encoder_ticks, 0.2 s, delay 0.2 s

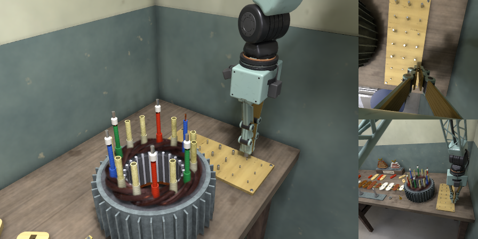R joints 25 50 101 0 29 -25, 747 -340 50, 0 0 -100, 0 -100 0, 5. Torso joints 166. Camera 467 335 565, 52 -67 -52, -79 -61 -1
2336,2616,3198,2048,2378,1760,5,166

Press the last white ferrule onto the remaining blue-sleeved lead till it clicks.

2332,2591,3199,2048,2402,1764,0,166
